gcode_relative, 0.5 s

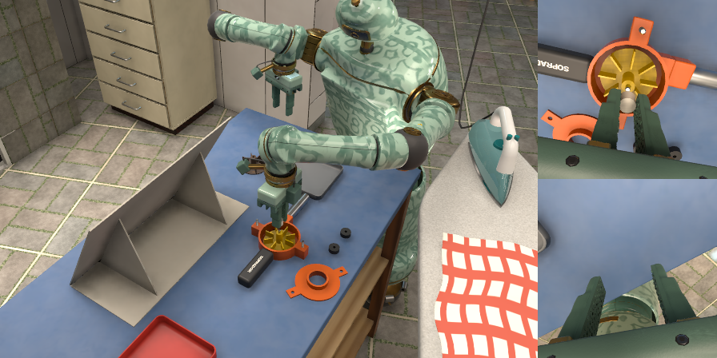R 402 -106 912, 1 0 -100, 3 -100 0, 48. L 693 247 906, 1 1 -100, -94 -33 -1, 15. Base. Camera 1200 868 1722, -46 -60 -66, -79 61 0

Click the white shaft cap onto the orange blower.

T2 G91 G1 X-0.4 Y-0.3 Z-20.3 A0.0 B0.0 C0.0 S0.0
